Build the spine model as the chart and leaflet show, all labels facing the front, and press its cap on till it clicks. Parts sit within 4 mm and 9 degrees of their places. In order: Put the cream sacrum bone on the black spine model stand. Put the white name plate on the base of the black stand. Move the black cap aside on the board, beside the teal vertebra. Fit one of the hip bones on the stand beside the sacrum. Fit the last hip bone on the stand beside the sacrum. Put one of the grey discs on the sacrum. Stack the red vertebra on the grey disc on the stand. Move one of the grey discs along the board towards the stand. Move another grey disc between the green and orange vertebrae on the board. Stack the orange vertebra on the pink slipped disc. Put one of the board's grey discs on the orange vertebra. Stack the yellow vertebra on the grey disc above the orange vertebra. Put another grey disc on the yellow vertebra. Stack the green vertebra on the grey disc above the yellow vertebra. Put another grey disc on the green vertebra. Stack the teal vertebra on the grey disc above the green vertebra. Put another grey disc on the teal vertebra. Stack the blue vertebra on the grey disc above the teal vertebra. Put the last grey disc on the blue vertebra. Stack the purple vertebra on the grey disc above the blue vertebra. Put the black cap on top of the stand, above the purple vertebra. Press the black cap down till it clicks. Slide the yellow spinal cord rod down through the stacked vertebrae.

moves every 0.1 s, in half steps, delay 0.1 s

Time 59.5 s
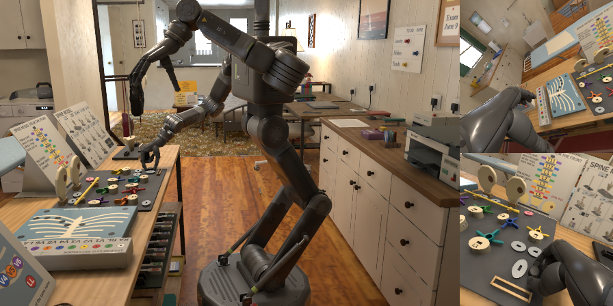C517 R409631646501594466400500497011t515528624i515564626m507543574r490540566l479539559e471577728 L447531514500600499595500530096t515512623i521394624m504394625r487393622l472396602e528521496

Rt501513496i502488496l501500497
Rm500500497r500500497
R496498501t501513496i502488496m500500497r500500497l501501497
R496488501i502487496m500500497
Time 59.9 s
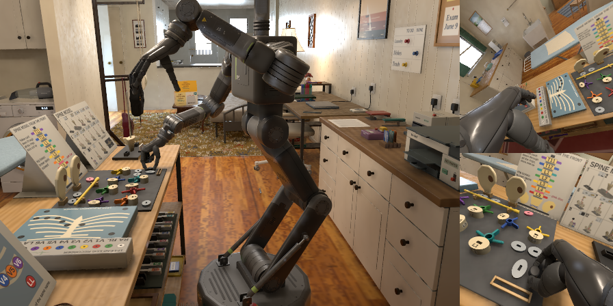C517 R409631646502594466400501497009t515530624i516563625m507544570r490540562l479539556e471577728 L447531515500600499595500530096t515512623i521394624m504394625r487393622l472396602e528521496

R498472497t501513497m500500497r500500497l500500498
R504462485t501514497m500500497r500500497l500500498
R516474457m500500497l500500498
R530492431m500500497r499501497l500501498e519524475
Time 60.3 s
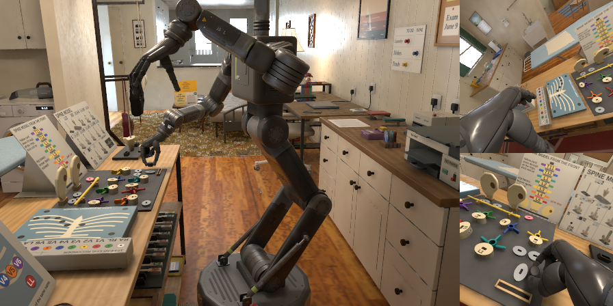C517 R412623640502594466400501497009t515530624i516563625m507544566r491540559l479540553e470578726 L447530515500600499595500530096t515512623i521394624m504394625r487393622l472396602e528521496

R539502412501498502500e524536457
R540506407m500501498l500501498e527540447
R532520427500500500500e530534459
R520532455m500501498r500501499l500501499
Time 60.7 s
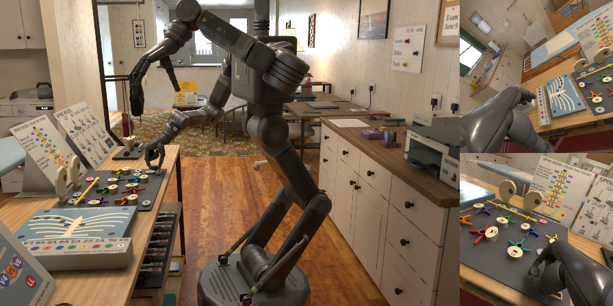C517 R420625623501594466400500497009t515530624i516563625m507545564r490541557l478541551e471585713 L447531514500600499595500530096t515512623i521394624m504394625r487393622l472396602e528521496

R506540481
R501540494
R497530499r500502499
R497516499
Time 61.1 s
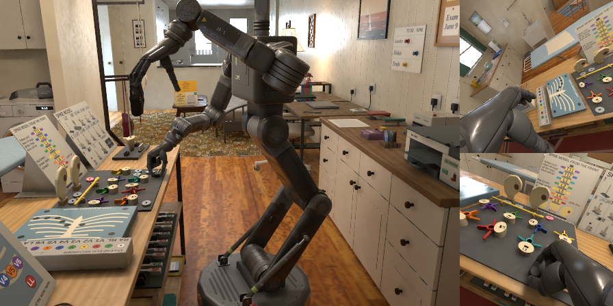C517 R421631622501594466400500497010t515530624i516563625m507545562r490543556l478542551e474588710 L447531515500600499595500530096t515512623i521394624m504394625r487393622l472396602e528521496

hold
hold
Rt501507498i501493498
R496506501t500499500i500499500
Ri500501500
